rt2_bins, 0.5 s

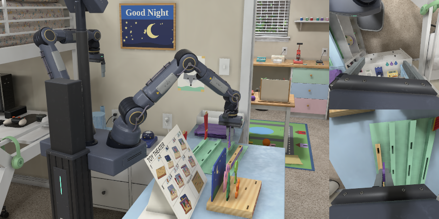R 415 -548 141, 0 0 -100, -14 99 0, 5. L 351 274 411, 0 0 -100, 0 100 0, 110. Base. Camera -1258 -1175 789, 82 50 -27, 52 -86 0

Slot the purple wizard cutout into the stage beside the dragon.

0 58 70 141 128 128 130 254 128 128 128 128 128 128 0 128 128 128
